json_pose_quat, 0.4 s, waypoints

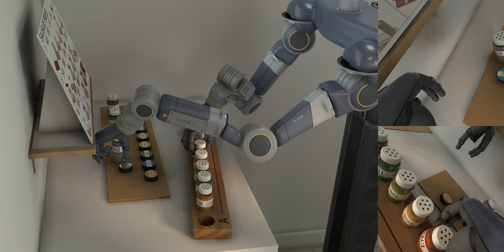R 444 -27 942, -1 -1 -100, 95 31 -1, 37, tips 16 19 125, 25 71 126, 7 71 126, -10 43 56, -22 42 51. L 716 98 997, 0 0 -100, -83 56 0, 57, tips 15 -11 124, 24 -83 125, 6 -83 125, -10 -40 66, -21 -39 60. Base. Camera 759 1364 1772, -17 -87 -47, -98 18 3
{"right": {"position": [0.444, -0.027, 0.942], "rotation": [0.000, -0.587, -0.809, 0.007], "gripper": 0.037, "thumb": [0.016, 0.019, 0.125], "index": [0.025, 0.071, 0.126], "middle": [0.007, 0.071, 0.126], "ring": [-0.010, 0.043, 0.056], "little": [-0.022, 0.042, 0.051]}, "left": {"position": [0.716, 0.098, 0.997], "rotation": [0.002, -0.471, 0.882, 0.000], "gripper": 0.057, "thumb": [0.015, -0.011, 0.124], "index": [0.024, -0.083, 0.125], "middle": [0.006, -0.083, 0.125], "ring": [-0.010, -0.040, 0.066], "little": [-0.021, -0.039, 0.060]}, "base": [0.000, 0.000, 0.000]}

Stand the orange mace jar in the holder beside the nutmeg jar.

{"right": {"position": [0.447, -0.032, 0.970], "rotation": [0.001, -0.587, -0.809, 0.008], "gripper": 0.055, "thumb": [0.016, 0.009, 0.124], "index": [0.025, 0.082, 0.125], "middle": [0.007, 0.082, 0.125], "ring": [-0.010, 0.041, 0.058], "little": [-0.022, 0.040, 0.053]}, "left": {"position": [0.712, 0.087, 0.995], "rotation": [0.000, -0.478, 0.878, 0.000], "ring": [-0.010, -0.041, 0.065]}}
